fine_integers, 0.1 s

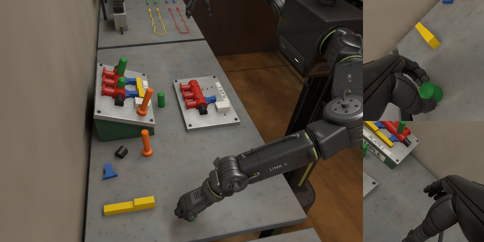R 411 -339 277, 0 0 -100, 100 0 0, 81, tips 13 -10 103, 18 89 104, 3 90 105, -11 90 102, -24 88 86. L 603 466 31, 0 0 -100, -100 -2 0, 30, tips 13 -18 104, 20 -60 105, 5 -61 105, -8 -34 56, -18 -32 50. Base. Camera 697 840 749, -13 -72 -68, -99 17 0
41070,-33939,27651,22187,22213,-31,8060,1261,-1038,10329,1774,8900,10427,332,8962,10528,-1053,8990,10218,-2366,8785,8575,60259,46597,3125,22474,-21925,29,2980,1274,-1806,10422,1971,-6012,10523,522,-6081,10461,-802,-3385,5590,-1766,-3237,4958,0,0,0

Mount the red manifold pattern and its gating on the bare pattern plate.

41054,-33940,27660,22196,22222,-22,8060,1252,-1034,10329,1776,8898,10428,330,8961,10529,-1056,8989,10218,-2367,8783,8577,60228,46579,2484,22484,-21938,22,1148,1274,-2206,10421,1971,-5912,10523,522,-5981,10461,-802,-3385,5490,-1748,-3238,4970,-2,0,-2
